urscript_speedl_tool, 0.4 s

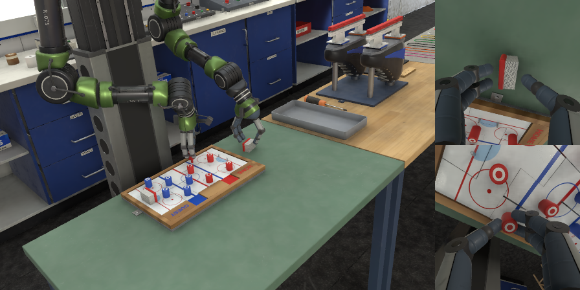R -157 637 1207, -3 100 -9, -13 -9 -99, 11, tips 0 -14 144, 12 13 146, -12 13 146. L 42 651 1296, -3 100 3, 83 4 -56, 39, tips 0 28 145, 12 -28 146, -12 -28 146. Base. Camera 693, -5 46 89, 99 10 0

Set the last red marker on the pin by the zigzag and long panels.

speedl(in_tool([0.001, -0.002, 0.025, 0.00, 0.00, 0.00]), a=5) # right
rq_move(255) # right
set_thumb([0.000, 0.000, 0.000]) # right
set_index([0.000, 0.000, 0.000]) # right
set_middle([0.000, 0.000, 0.000]) # right
speedl(in_tool([0.000, 0.001, 0.013, 0.00, 0.00, 0.00]), a=5) # left
rq_move(175) # left
set_thumb([0.000, 0.000, 0.000]) # left
set_index([0.000, 0.000, 0.000]) # left
set_middle([0.000, 0.000, 0.000]) # left
set_base([0.000, 0.000, 0.000])
